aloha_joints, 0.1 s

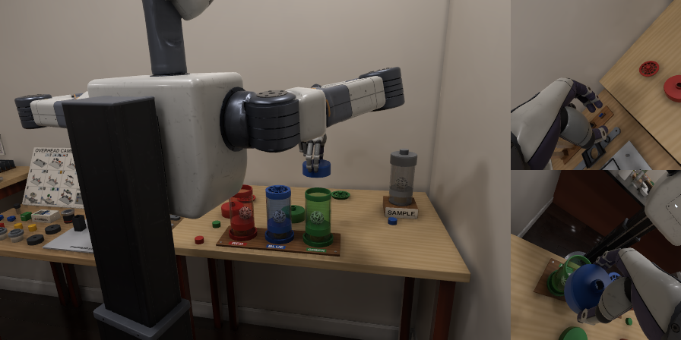R joints 96 27 -103 77 123 -108 -134, 501 -158 1066, 1 0 -100, -100 -10 -1, 81, tips 15 -1 125, 24 94 125, 6 95 125, -10 42 57, -22 42 51. L joints 117 91 -115 125 68 -61 39, 467 390 1093, 1 0 -100, -100 0 -1, 32, tips 15 -24 124, 24 -70 125, 6 -70 125, -10 -40 66, -22 -39 60. Torso joints 778. Base. Camera -520 -517 1391, 83 47 -30, 48 -87 -5
[2.042, 1.594, -2.007, 2.179, 1.187, -1.069, 0.679, 0.33, 0.015, -0.024, 0.124, 0.024, -0.070, 0.125, 0.006, -0.070, 0.125, -0.010, -0.040, 0.066, -0.022, -0.039, 0.060, 1.676, 0.468, -1.792, 1.351, 2.151, -1.880, -2.338, 0.84, 0.015, -0.001, 0.125, 0.024, 0.094, 0.125, 0.006, 0.095, 0.125, -0.010, 0.042, 0.057, -0.022, 0.042, 0.051, 0.778, 0.000, 0.000, 0.000]

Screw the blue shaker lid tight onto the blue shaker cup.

[2.042, 1.595, -2.007, 2.179, 1.187, -1.068, 0.679, 0.33, 0.015, -0.024, 0.124, 0.024, -0.070, 0.125, 0.006, -0.071, 0.125, -0.010, -0.040, 0.066, -0.021, -0.039, 0.060, 1.733, 0.377, -1.867, 1.455, 2.107, -1.902, -2.535, 0.69, 0.017, 0.035, 0.122, 0.022, 0.075, 0.126, 0.006, 0.077, 0.124, -0.010, 0.042, 0.056, -0.021, 0.041, 0.052, 0.778, 0.000, 0.000, 0.000]
